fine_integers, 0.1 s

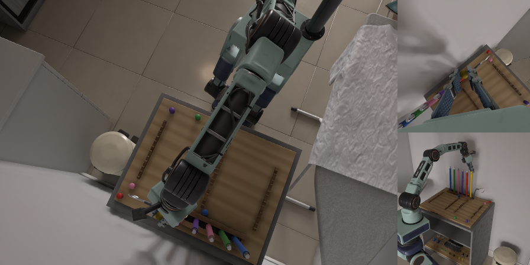R 762 102 334, 42 -8 -90, -20 -98 -1, 21. Base. Camera 647 159 1100, -17 -14 -97, -60 80 -1
76152,10185,33439,30132,-3122,6766,2082,0,0,0

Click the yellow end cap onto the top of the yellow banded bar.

76072,10125,33539,30135,-3131,6762,3303,-4,-19,0
